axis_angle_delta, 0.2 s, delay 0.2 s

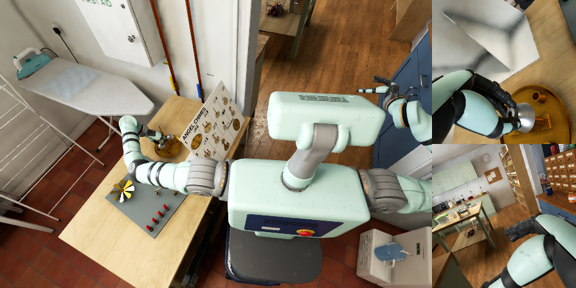R 436 -323 1301, 71 60 -37, 65 -76 3, 81, tips 13 -10 103, 18 89 104, 3 90 105. L 348 563 955, 14 1 -99, -11 99 0, 10, tips 13 -28 105, 21 -50 105, 6 -50 105. Base. Camera -234 143 1871, 54 11 -83, 11 -99 -6

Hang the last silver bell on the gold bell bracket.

right position: 0.0 0.0 0.0
left position: 0.0 0.0 -1.6; rotation: -0.45 -0.89 -0.02 0.7; gripper: 0.0; thumb: 0.1 -0.5 -0.2; index: -0.1 0.2 0.0; middle: 0.0 0.3 -0.1
base: 0.0 0.0 0.0
